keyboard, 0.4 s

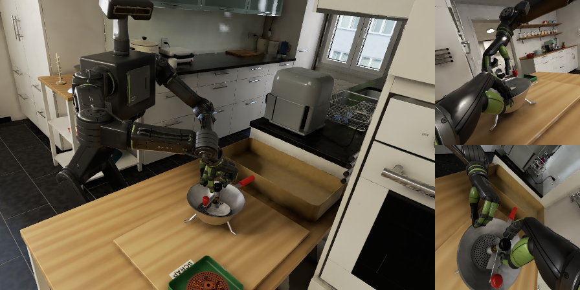R 59 553 790, -2 100 1, 66 1 75, 38, tips 15 20 124, 24 73 125, 7 74 125, -10 40 66, -22 39 60. L 11 602 876, -18 70 -69, -42 58 69, 0, tips 15 -41 124, 23 -55 125, 8 -52 125, -10 -43 56, -22 -42 50. Base. Camera 1527, 5 45 89, 99 -10 0

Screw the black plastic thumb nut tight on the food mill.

R> d2 r1 s2 q37 x1 L> middle 0 -1 1
